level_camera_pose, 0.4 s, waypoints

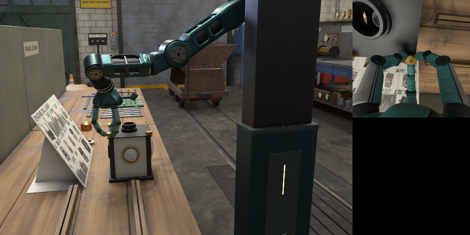R -235 331 1178, 1 100 0, -28 0 -96, 20, tips 0 -18 152, 15 9 151, -16 9 152. Base. Camera 517, 0 23 97, 100 1 0
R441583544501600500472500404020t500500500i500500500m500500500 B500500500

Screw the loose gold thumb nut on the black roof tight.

R441582545501600499523499403025t500497499i502501499m497502499
